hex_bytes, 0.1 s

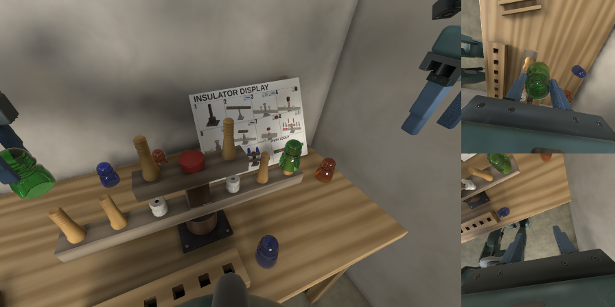R 298 155 257, 0 100 1, 97 0 24, 59. L -360 230 244, 0 100 0, -38 0 93, 47. Base. Head 0 40. Camera 532, 0 64 76, 100 0 0

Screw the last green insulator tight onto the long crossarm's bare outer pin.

8008008008008008007687E77C3875800800800AA8800800800800800
